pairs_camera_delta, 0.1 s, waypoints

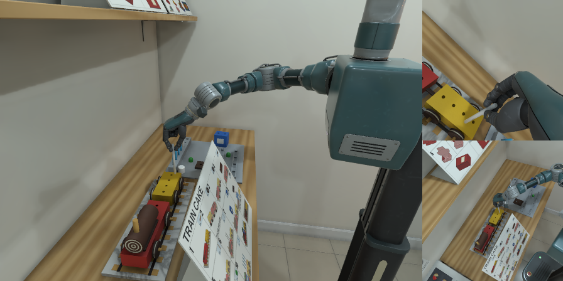R -133 25 909, -10 90 42, -99 -7 -8, 0, tips 15 40 124, 24 56 125, 6 51 125, -10 41 62, -21 40 56. Base. Camera 615, 3 -90 -43

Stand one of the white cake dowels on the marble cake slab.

position x=-16 y=+32 z=-70 rotation rx=-0.1 ry=+0.3 rz=+0.1 thumb thumb_x=+0 thumb_y=+3 thumb_z=-1 index index_x=+0 index_y=-1 index_z=+0 middle middle_x=+0 middle_y=+0 middle_z=+0 ring ring_x=+0 ring_y=+0 ring_z=+0 little little_x=+1 little_y=+0 little_z=+2 | base forward=+1 left=+0 turn_left=+0.0
